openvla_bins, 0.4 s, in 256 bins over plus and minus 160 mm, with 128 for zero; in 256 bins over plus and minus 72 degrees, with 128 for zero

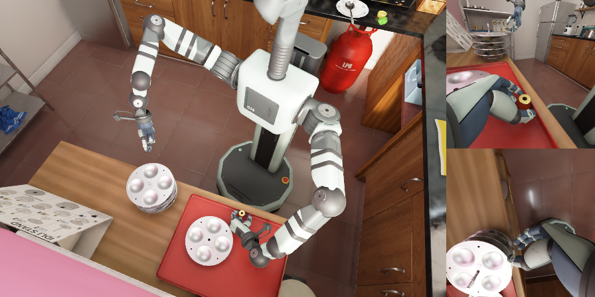R -304 1 1033, 13 99 -1, -8 2 100, 20, tips 12 23 104, 20 55 105, 5 55 106, -8 33 55. L 77 261 1030, 26 -31 91, 94 29 -17, 22, tips 12 -15 105, 13 -63 105, 5 -37 62, -8 -34 55. Base. Camera 1049, 0 -49 -87

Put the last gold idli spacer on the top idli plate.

128 128 128 128 128 128 63 128 128 128 128 128 128 128 128 128 128 128 128 126 129 128 128 128 128 41 128 122 128 128 132 128 128 128 128 128 128 128 128 128 128
